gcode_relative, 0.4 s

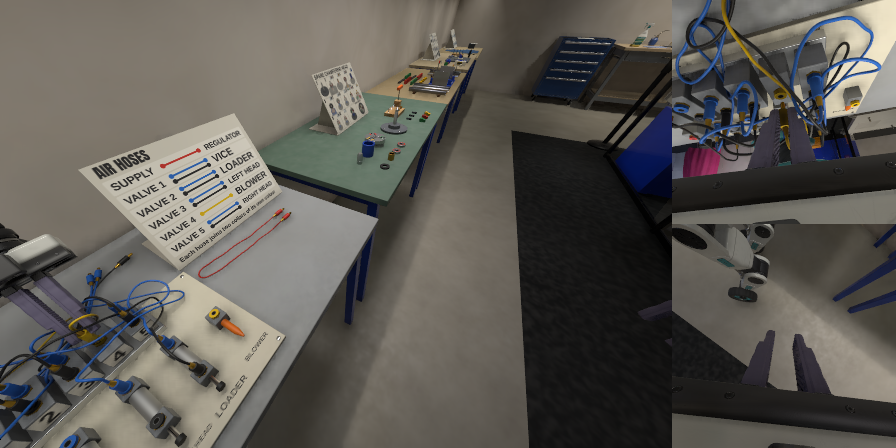R 270 -461 196, 0 34 -94, 100 0 0, 27. L 311 437 107, -41 -57 -72, 81 -59 0, 12. Base. Head -1 44. Camera 152 -1 511, 72 -1 -69, -1 -100 0

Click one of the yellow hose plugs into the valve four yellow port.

T2 G91 G1 X4.7 Y7.7 Z-3.0 A0.0 B0.0 C0.0 S0.0
